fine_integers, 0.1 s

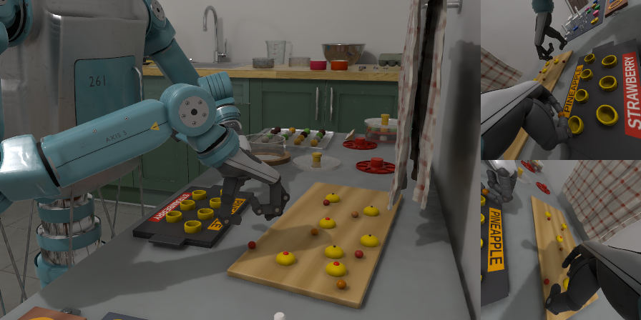R 519 -156 56, 0 0 -100, 76 65 0, 24, tips 17 19 106, 16 74 108, 6 43 74. L 405 53 38, 0 0 -100, -77 63 0, 3, tips 17 -33 106, 18 -57 108, 6 -44 71. Base. Camera 724 -769 346, -33 90 -27, 94 35 -1
51898,-15621,5560,-13220,-28481,-9,2398,1664,1942,10625,1642,7357,10805,594,4323,7381,40542,5290,3821,-13426,28371,-47,262,1750,-3280,10578,1842,-5733,10780,627,-4351,7120,0,0,0

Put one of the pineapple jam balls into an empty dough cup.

51902,-15613,5521,-13210,-28491,-4,2400,1685,1996,10620,1648,7422,10751,592,4290,7424,39222,5659,2921,-13307,28498,-17,208,1744,-3316,10552,1840,-5712,10738,623,-4350,7108,-4,0,0
